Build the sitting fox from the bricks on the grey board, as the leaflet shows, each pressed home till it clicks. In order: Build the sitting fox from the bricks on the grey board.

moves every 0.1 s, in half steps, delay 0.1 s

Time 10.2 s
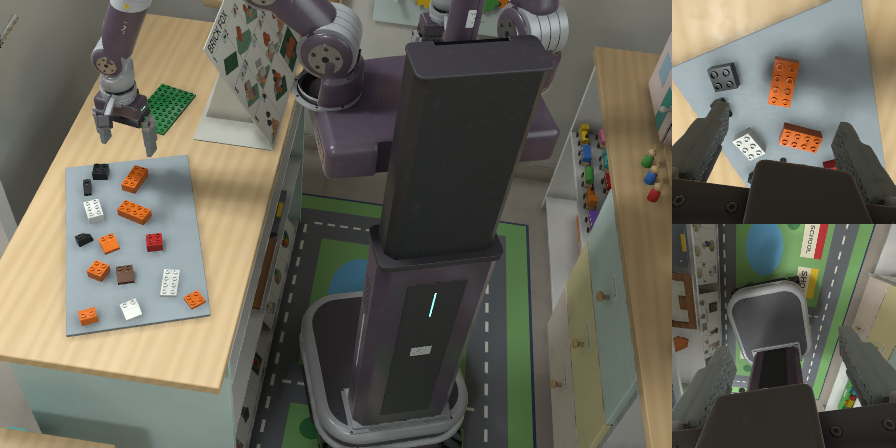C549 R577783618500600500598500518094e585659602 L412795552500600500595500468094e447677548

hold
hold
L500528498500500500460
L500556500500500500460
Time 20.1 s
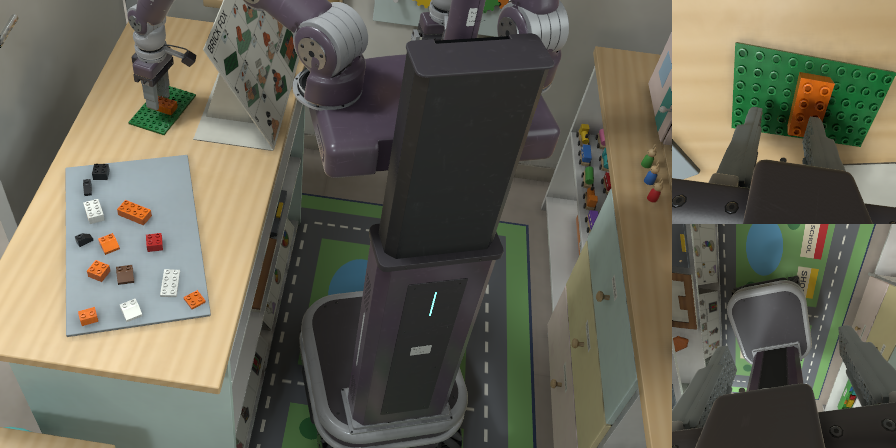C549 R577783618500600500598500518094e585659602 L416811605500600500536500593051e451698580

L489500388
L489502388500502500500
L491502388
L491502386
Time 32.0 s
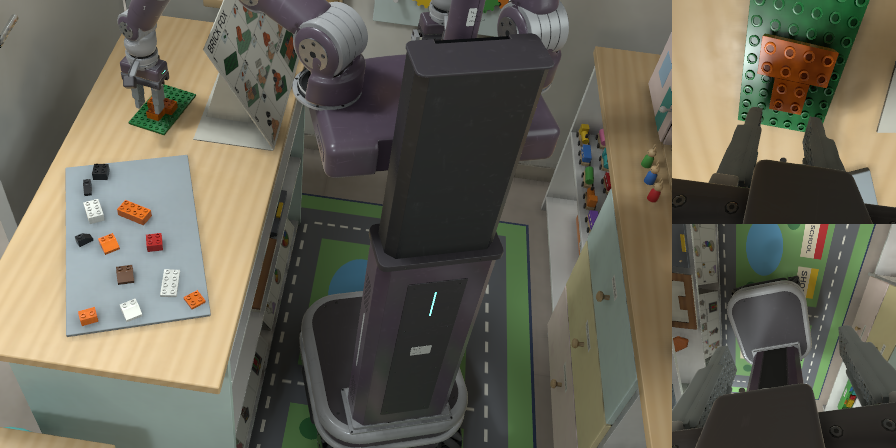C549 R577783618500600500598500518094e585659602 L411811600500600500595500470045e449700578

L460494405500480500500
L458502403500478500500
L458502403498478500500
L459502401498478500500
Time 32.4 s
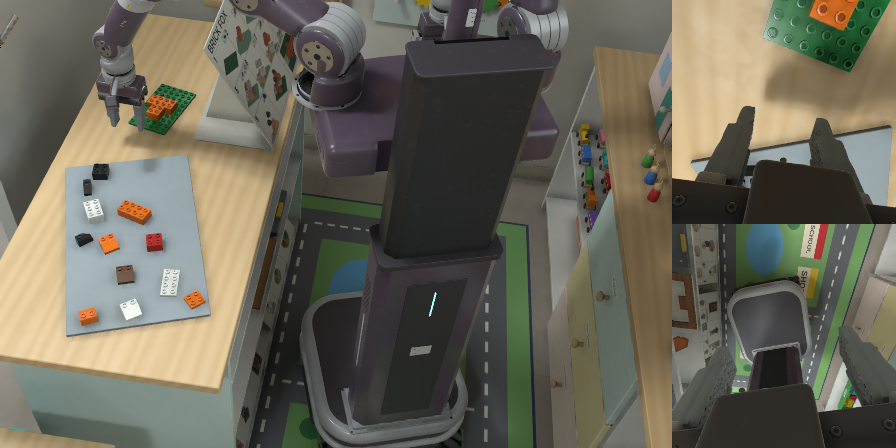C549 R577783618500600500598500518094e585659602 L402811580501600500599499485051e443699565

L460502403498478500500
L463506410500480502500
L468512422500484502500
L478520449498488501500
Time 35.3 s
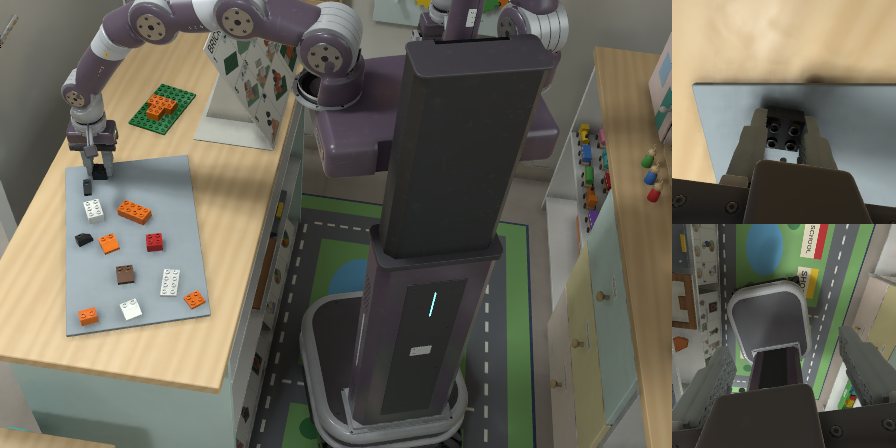C549 R577783618500600500598500518094e585659602 L392821558500600500600500504030e437711551

hold
hold
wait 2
L502476499
L505452505501502502500
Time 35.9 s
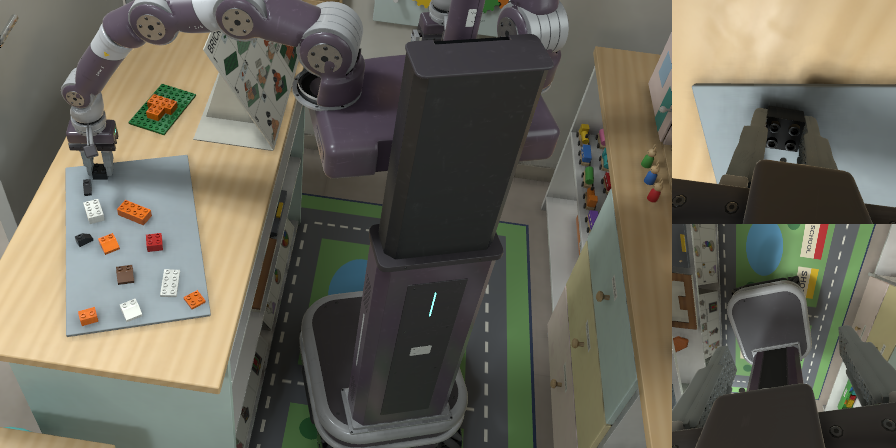C549 R577783618500600500598500518094e585659602 L392821558500600500600500504030e437709551

L515442529502506500500
L529448557500510500500
L536470579498514500500
L541490591500516498500
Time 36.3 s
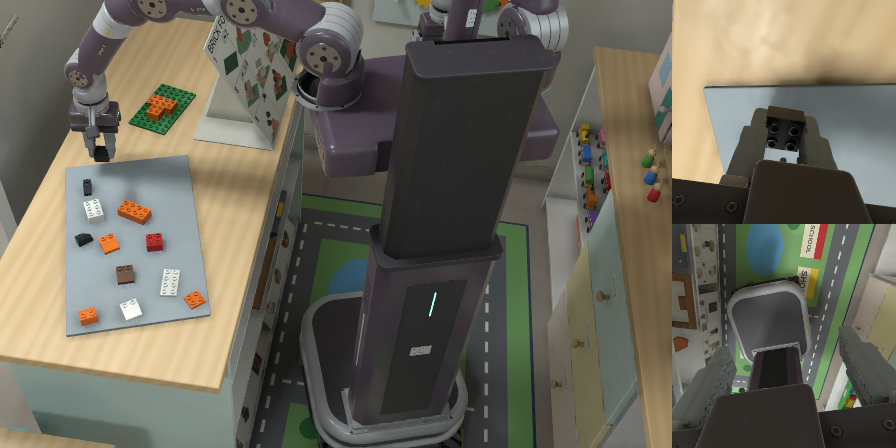C549 R577783618500600500598500518094e585659602 L396809566499600500600501499030e441698558

L543500593500516498500
L543502591500516498500
L545504592502516499500
L544502594502516500500
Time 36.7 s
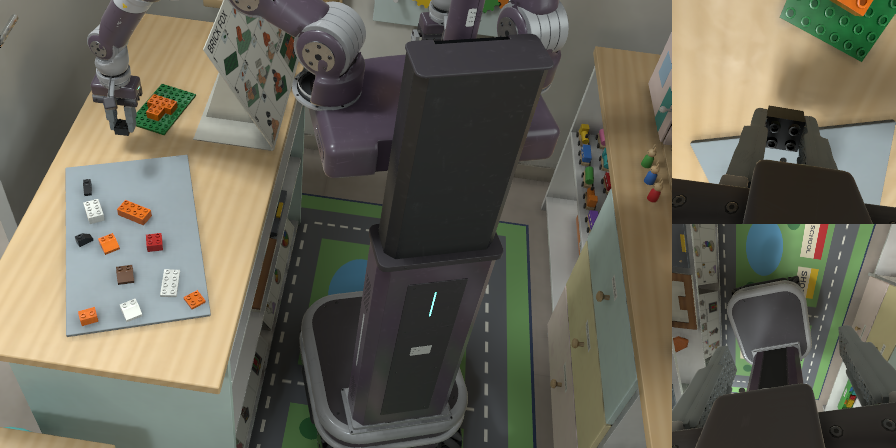C549 R577783618500600500598500518094e585659602 L405809589500600500599500486030e446698571

L544502594502516500500
L543502593502516500500
L541502593502516500500
L541504591502516500500
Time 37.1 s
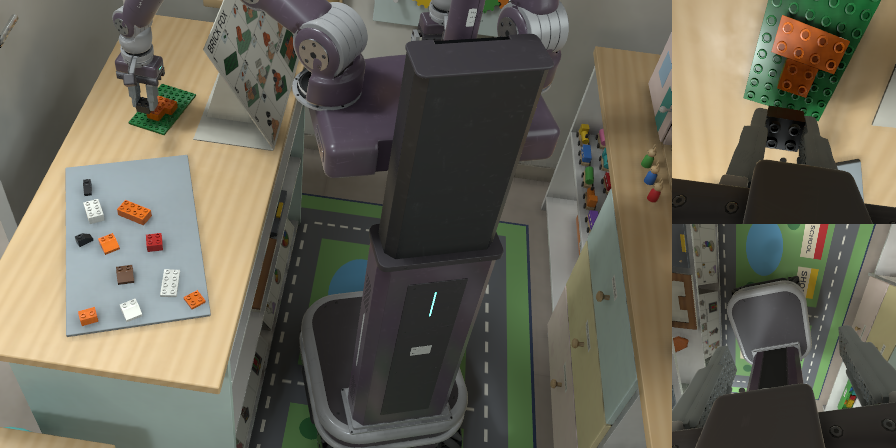C549 R577783618500600500598500518094e585659602 L413809607499600500597501476030e452700583

L539508582500516498500
L533510572502514499500
L521518547502508500500
L511522521502504500500
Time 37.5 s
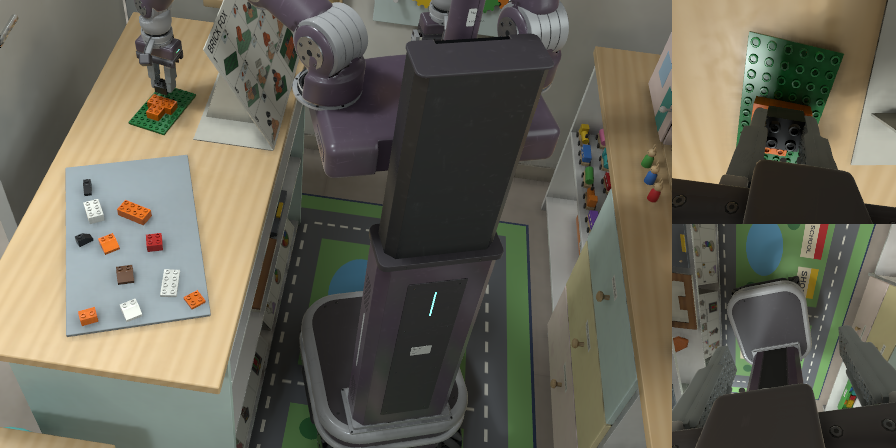C549 R577783618500600500598500518094e585659602 L420811624500600500594500465030e457706591

L505516505
hold
hold
hold
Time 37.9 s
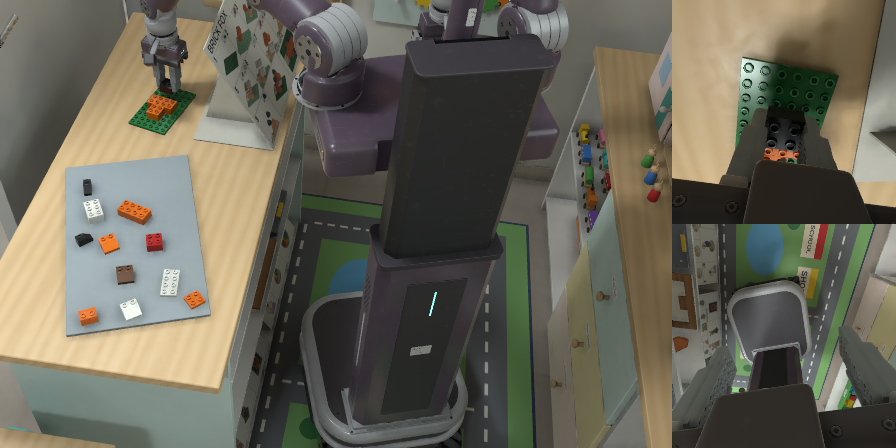C549 R577783618500600500598500518094e585659602 L421814625500600501593500464030e457708592

L500512498500500502500
L500524498
L501528496
L499524496
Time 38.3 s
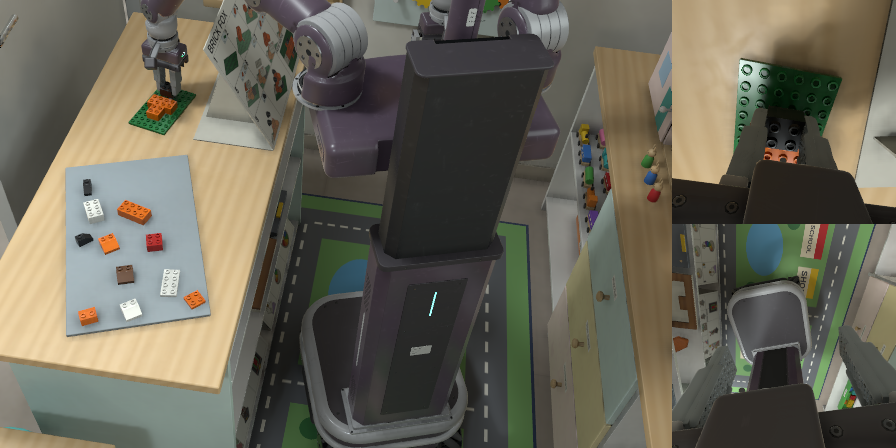C549 R577783618500600500598500518094e585659602 L420818625500600500593500464030e457711592

L499518496
L500512498
L502508499
hold
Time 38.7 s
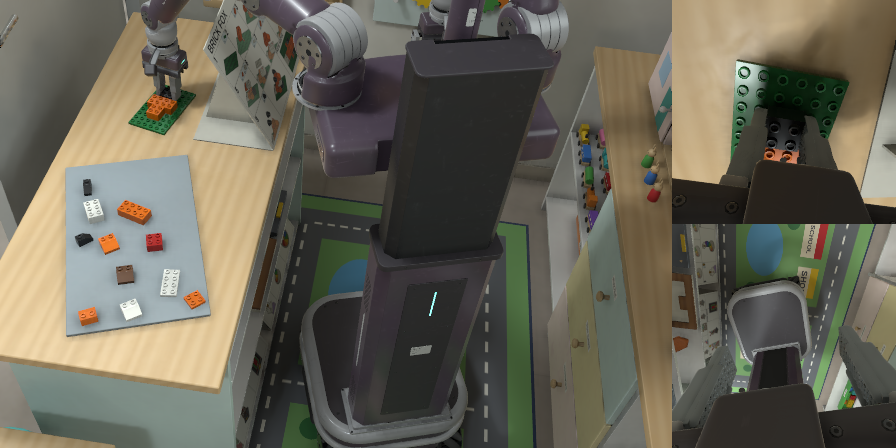C549 R577783618500600500598500518094e585659602 L420821624499600500593501464030e457714592

hold
L502506499
L502514499
L502520499
L502522499
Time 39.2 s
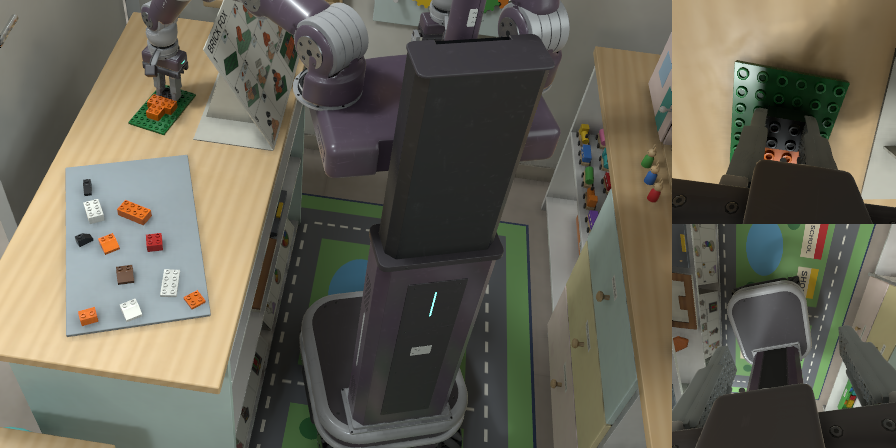C549 R578783618500600501598500518094e585659602 L420821624499600500593501464030e457716592

hold
hold
L500504500500500500510
L502506499500500500509
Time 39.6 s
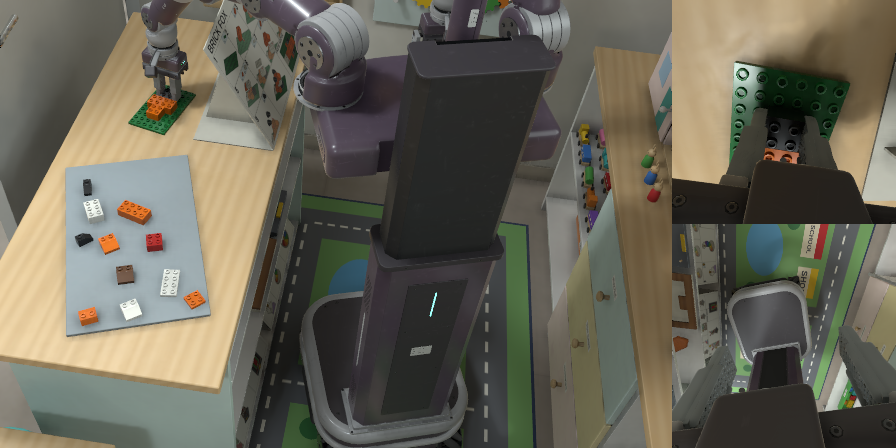C549 R578783618500600500598500518094e585659602 L420822624500600500593500464040e457716592

hold
hold
hold
hold
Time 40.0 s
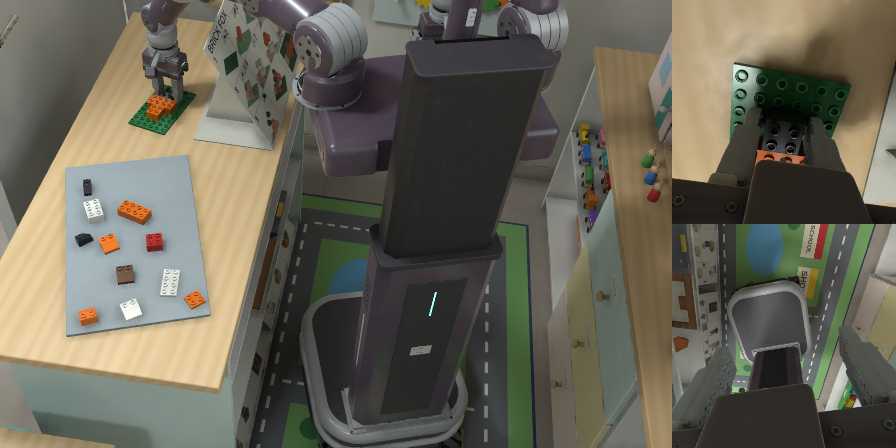C549 R577783618500600500598500518094e585659602 L420822624500600500593500464039e457716592

hold
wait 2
L503472495
L502446484498500500500
L502444451498494500500
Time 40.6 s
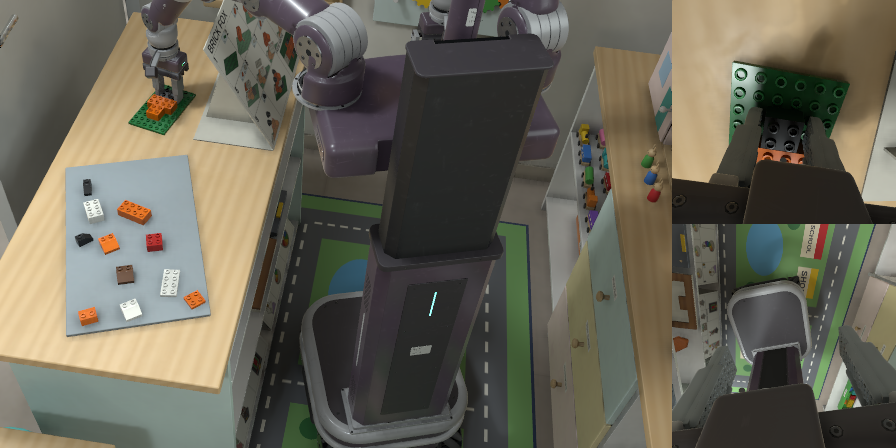C549 R577783618500600500598500518094e585659602 L420818624500600500593501464039e457709591

L503460414500486500512
L503478391500482500500
L502492385498482500500
L503500383498482500500
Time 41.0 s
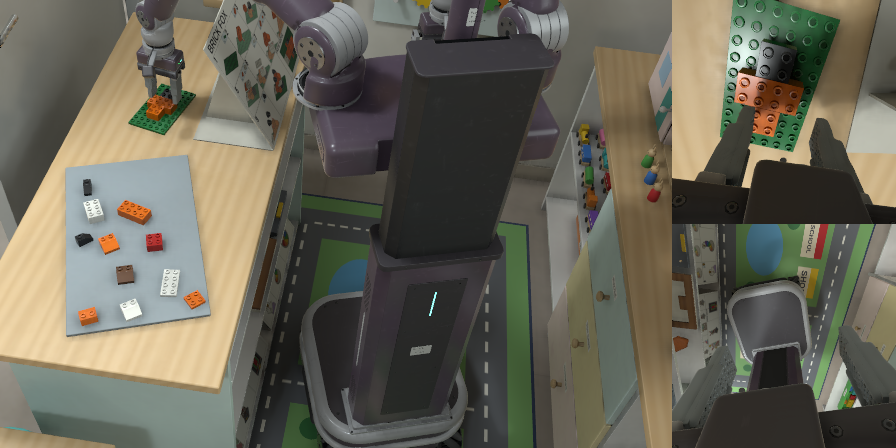C549 R577783618500600500598500518094e585659602 L421811606499600500596501474051e453696581

L505502384498482500500
L505502384498482500500
L503500383498480500500
L503500381498480500500
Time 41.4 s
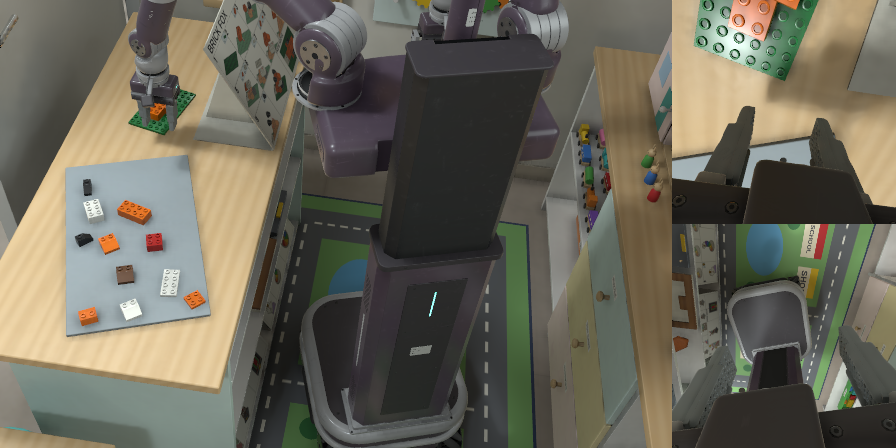C549 R577783618500600500598500518094e585659602 L421811581500600500599500486051e449691567

L503502381498482500500
L503502383498482500500
L503502383498482500500
L503500383500482500500
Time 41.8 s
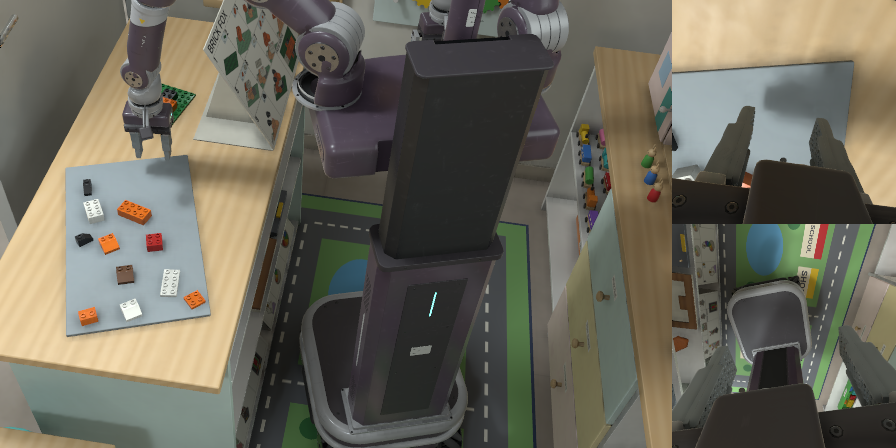C549 R577783618500600500598500518094e585659602 L422811554500600500600500502051e445689550

L503500383500480500500
L505502382498480500500
L505502382498482501500
L503502383498482501500
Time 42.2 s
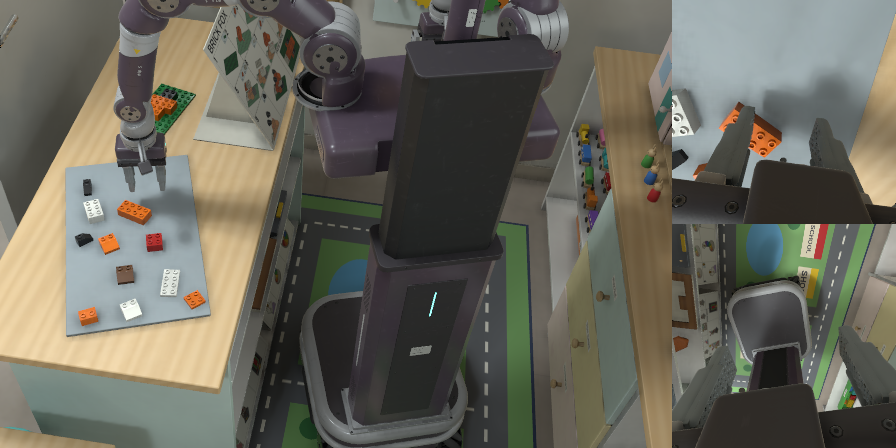C549 R577783618500600500598500518094e585659602 L422811532500600501599500514051e445688532

L503502383498482500500
L503502381498482500500
L503500381498480500500
L503500383498480500500
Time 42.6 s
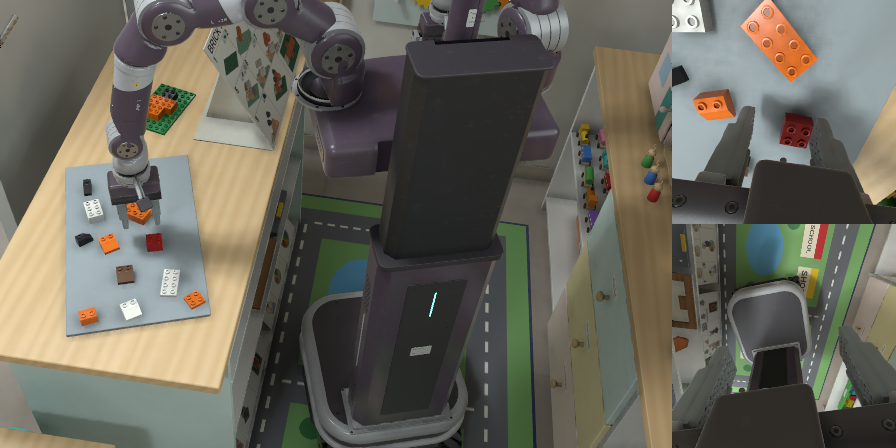C549 R577783618500600500598500518094e585659602 L423811505500600501596500529051e447690514

L503502383498482501500
L503502383498482501500
L504502386498482500500
L503504391498482500500
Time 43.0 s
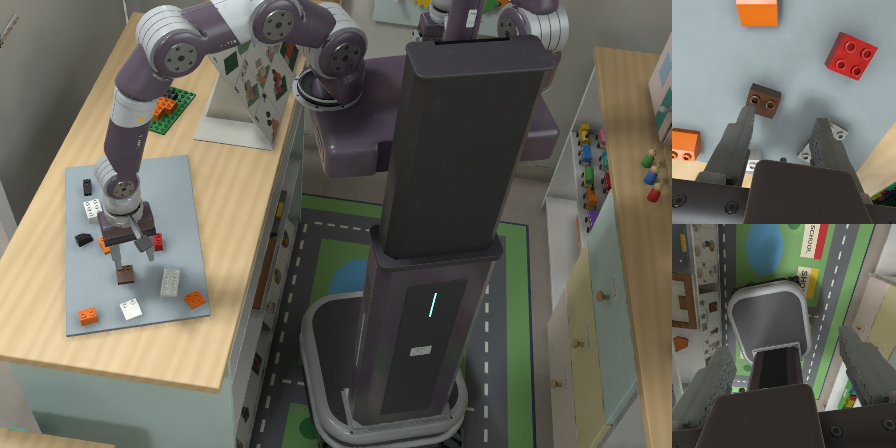C549 R577783618500600500598500518094e585659602 L424811483500600501592500540051e452694499

L502508402496484501500
L503516433496490501500
L501524465498494500500
L500518485
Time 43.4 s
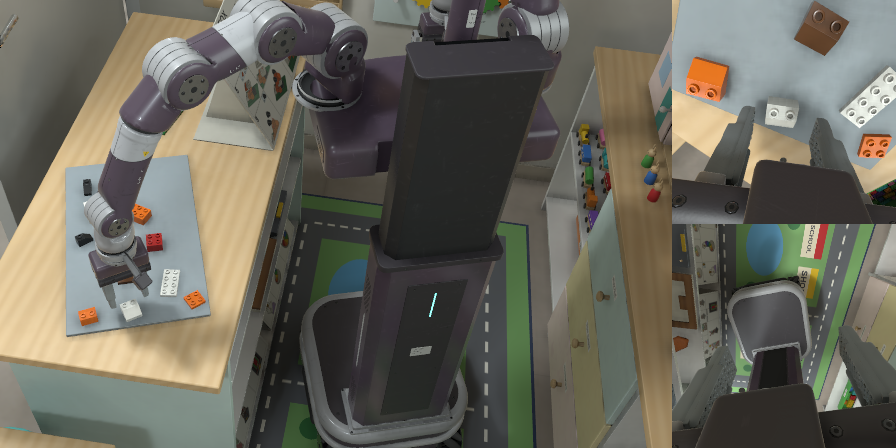C549 R577782618500600501598500518094e585659602 L424815466501600500587499549051e454700491

hold
hold
hold
hold
hold
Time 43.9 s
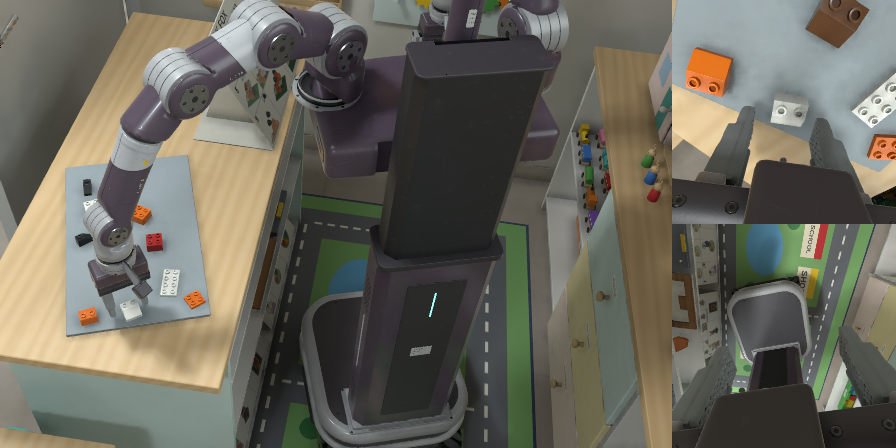C549 R577783618500600501598500518094e585659602 L424815465500600500587500549051e454701491

L501502502
hold
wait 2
L502502500500498500496
L502506500
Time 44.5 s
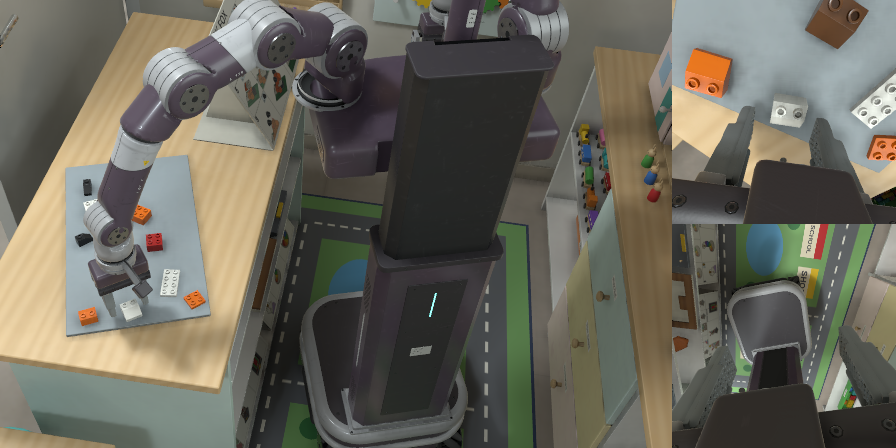C549 R577783618500600501598500518094e585659602 L424815465500600500587500549051e454701491

L503512503
L503512503
L503512503500500502500
L504512501
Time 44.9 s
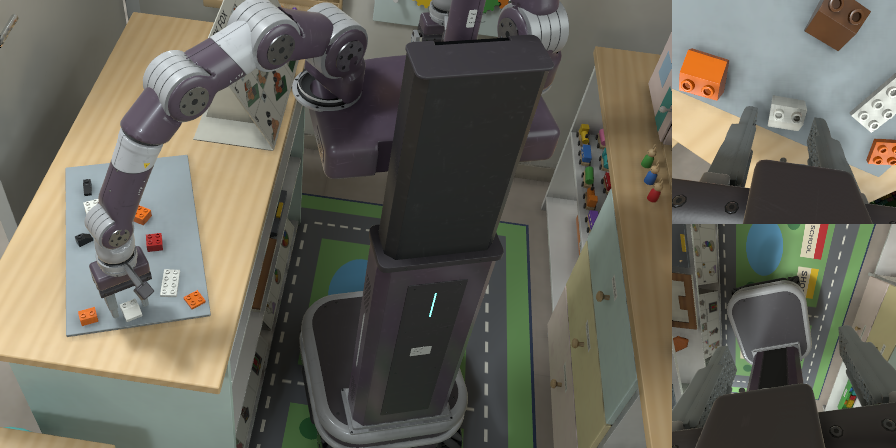C549 R577783618500600501598500518094e585659602 L424818466500600500587500550047e454703491

L504512501
L504512501
L501512502
L501510502
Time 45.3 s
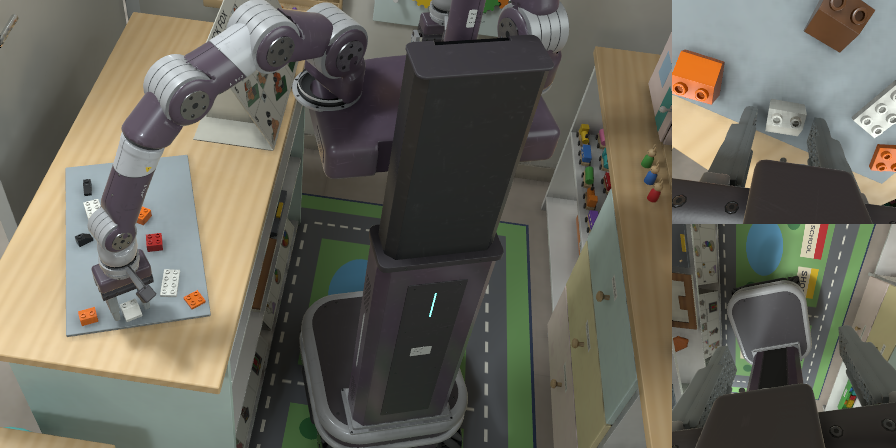C549 R577783618500600501598500518094e585659602 L425820466500600500587500550047e454705491

hold
hold
L502500500500498500460
L502500500500498500460
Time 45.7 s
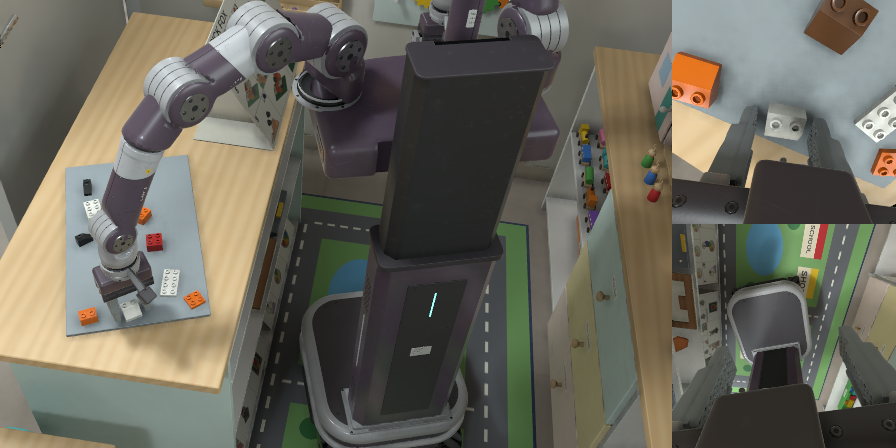C549 R577783618500600501598500518094e585659602 L425821466500600500587500550047e454705491

L502500500500500500460
L502502500500500500490
L502502500500500500490
L502500500500500500490
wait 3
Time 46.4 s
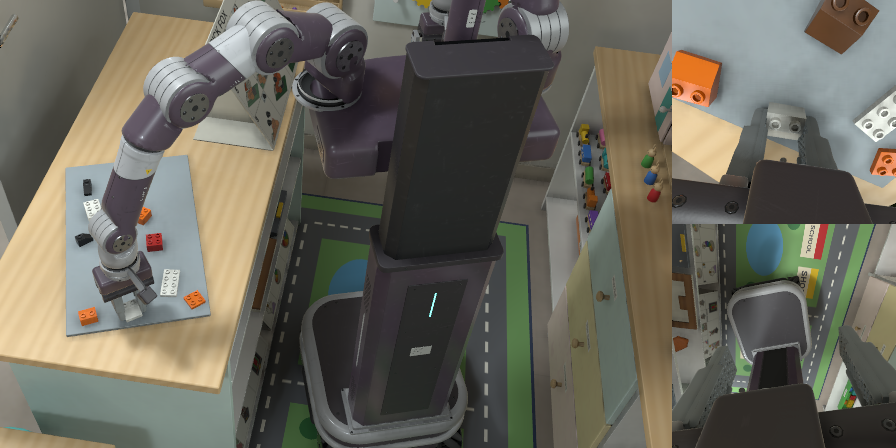C549 R577783618500600501598500518094e585659602 L425821466500600500586500551030e454705491

hold
L501476502
L499450510502502500500
L498442539502508500500
L496450571500514500500
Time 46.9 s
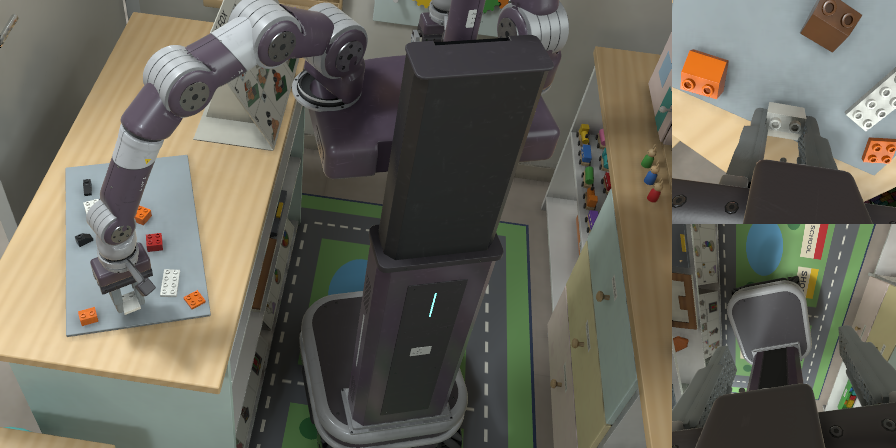C549 R577782618500600501598500518094e585659602 L425812469500600500587500549030e454697493

L493470595500518500500
L492492605502520499500
L491502609502520499500
L491502609502520500500
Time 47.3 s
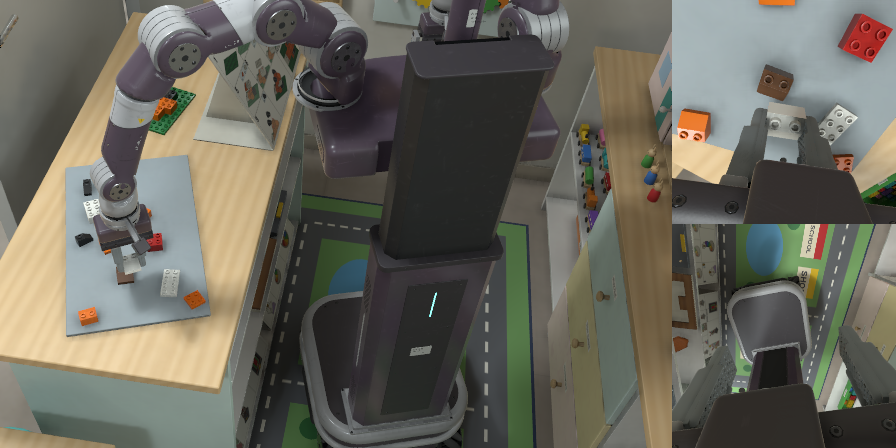C549 R577783618500600501598500518094e585659602 L422808490500600500593500536030e450689506

L491502609502520500500
L493504610502520500500
L491504609502522500500
L491504609502522500500
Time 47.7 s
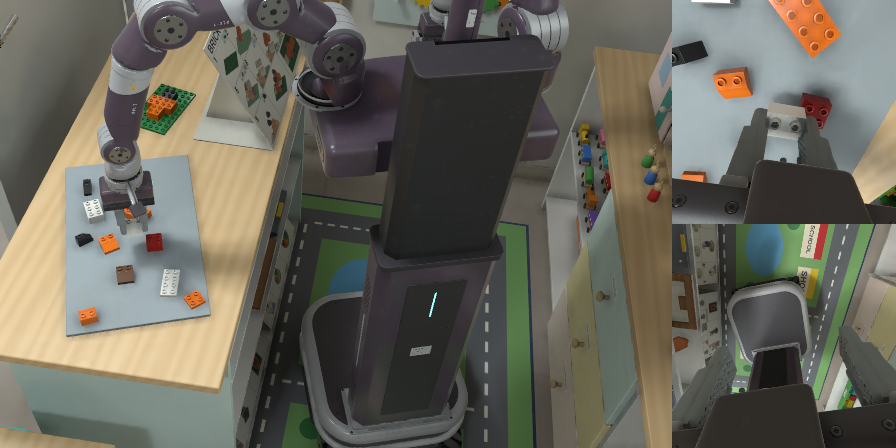C549 R577783618500600501598500518094e585659602 L420809516500600500598500519030e446688521

L491502609502520500500
L492502607502520500500
L492502607502520500500
L491504609502520500500
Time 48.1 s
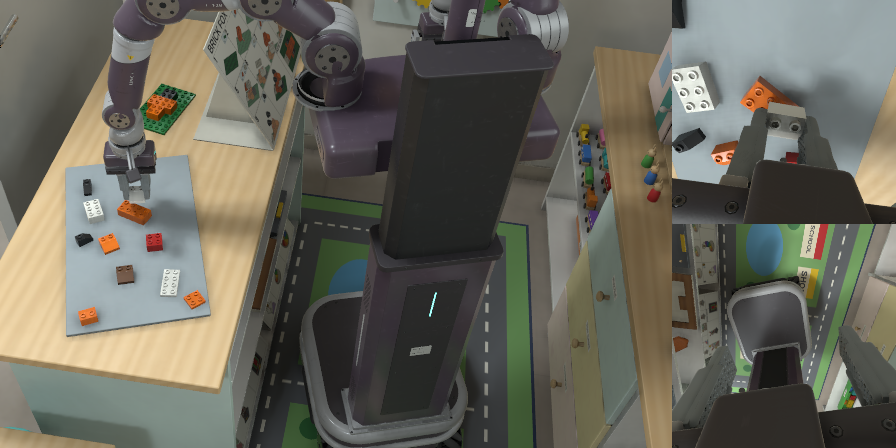C549 R577783618500600501598500518094e585659602 L418809536500600500600500507030e444687537

L491504609502520500500
L491502609502520500500
L491502609502520500500
L491502609502520500500
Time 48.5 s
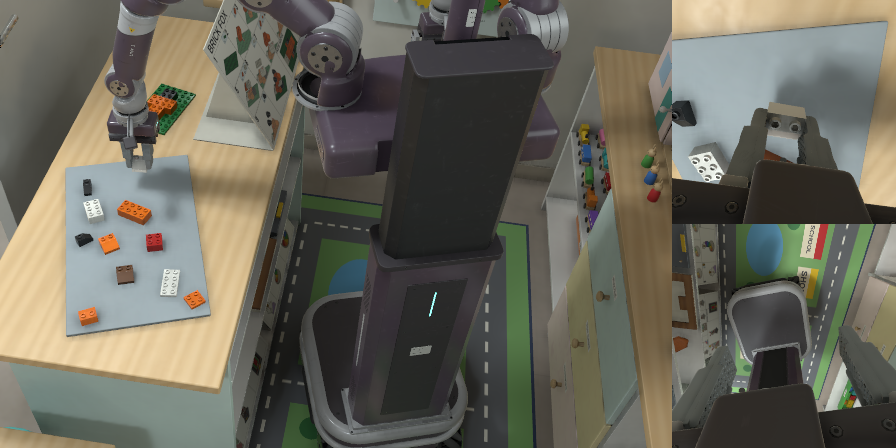C549 R577783618500600500598500518094e585659602 L415809562500600500600500490030e445689554

L492502607502520500500
L493502608502520500500
L492502607502522500500
L492502607502520500500
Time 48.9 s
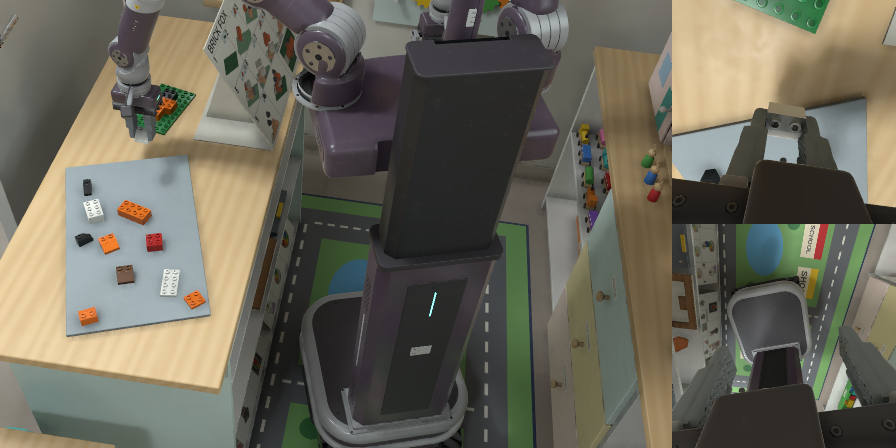C549 R577783618500600500598500518094e585659602 L413810582500600499597500477030e447693568

L494506599502518500500
L495512585502516500500
L496518557502512500500
L498522531502508500500
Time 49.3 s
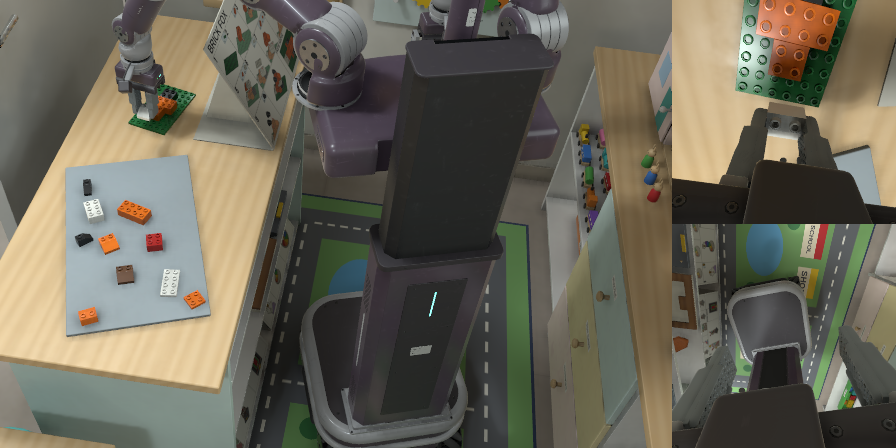C549 R577783618500600500598500518094e585659602 L411813600501600499594499465030e449701578

L499516512
hold
hold
hold
hold
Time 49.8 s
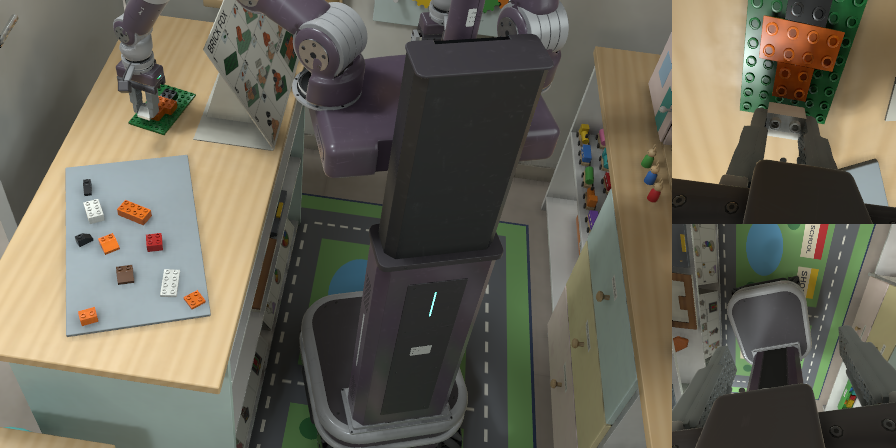C549 R577783618500600500598500518094e585659602 L411814601500600500593500464030e449703579

hold
L503500497
hold
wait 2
L500512498
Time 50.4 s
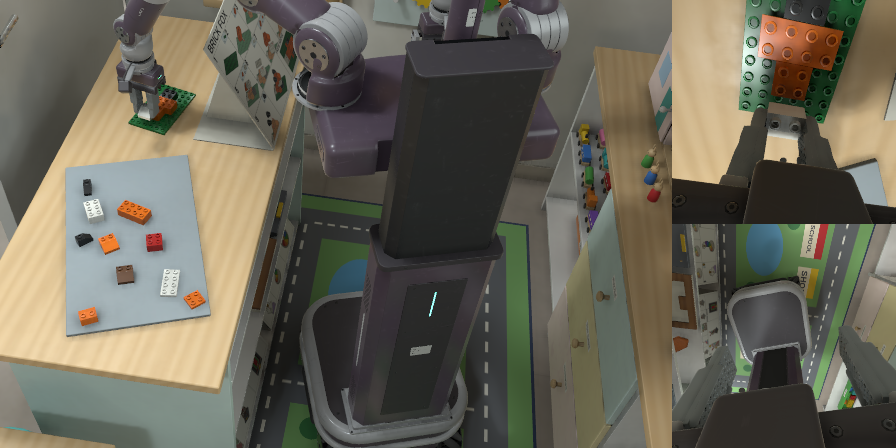C549 R577783618500600500598500518094e585659602 L411814601500600500593500464030e449703578

L500524498501500502500
L502526499
L504522501
L504518501
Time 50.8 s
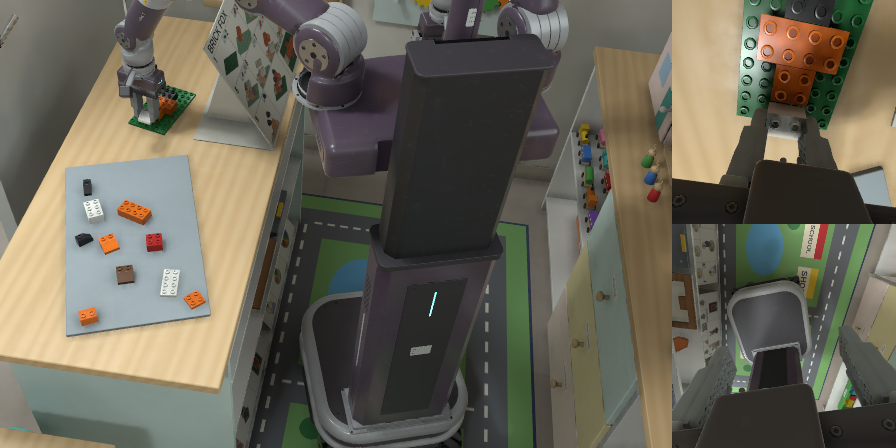C549 R577783618500600500598500518094e585659602 L411818601500600500593500464030e449707579

L502514500
hold
hold
L502504499
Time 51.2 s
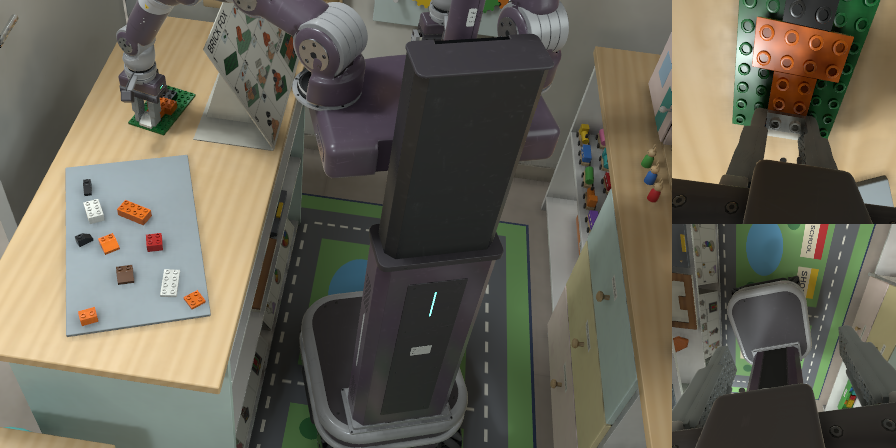C549 R577783618500600500598500518094e585659602 L411820601499600501593501464030e449709579

L502510499
L502518499
L502522500
hold
L502518499
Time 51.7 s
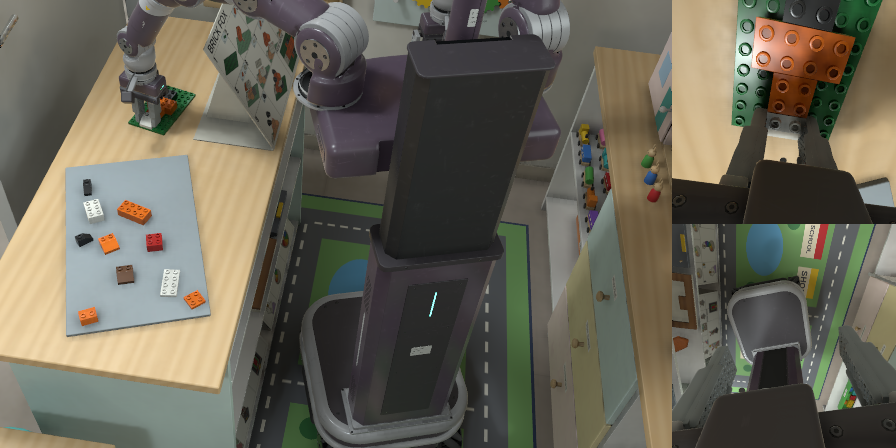C549 R578783618500600501598500518094e585659602 L411821601499600500594501465030e449710579

hold
hold
L500504500500500500510
L502504499502500499509
hold
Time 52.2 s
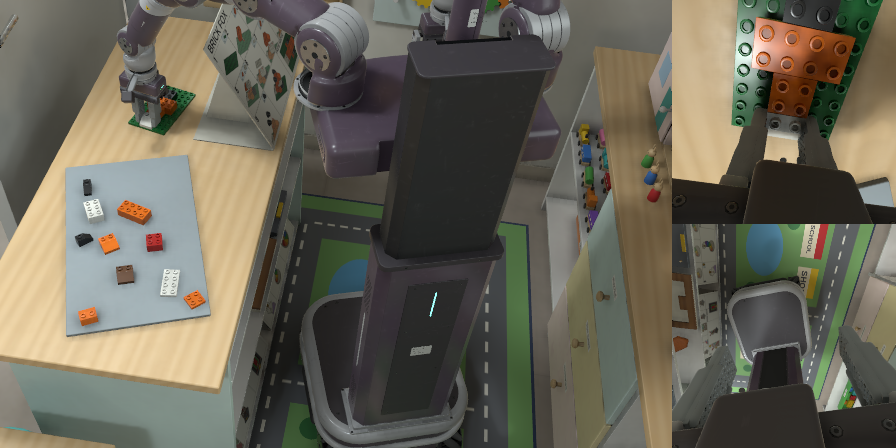C549 R577783618500600500598500518094e585659602 L411821601500600500594500465040e449710579

hold
hold
hold
hold
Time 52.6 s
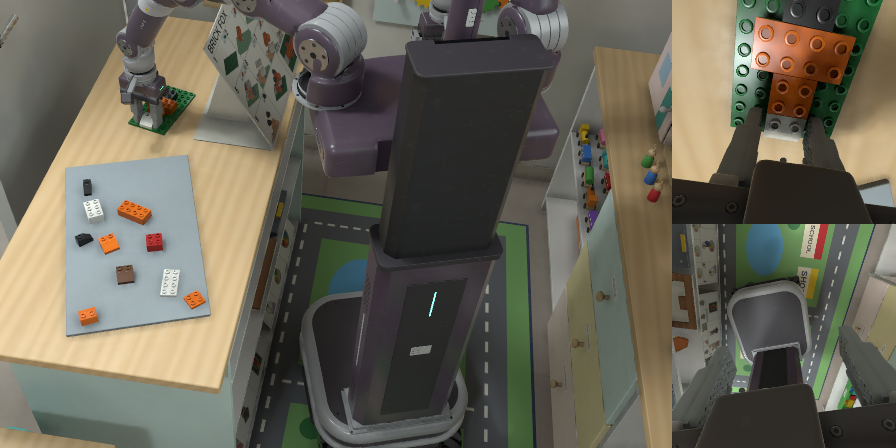C549 R577783618500600500598500518094e585659602 L411822601500600501594500465039e449710579

hold
hold
hold
L501474496498500501500
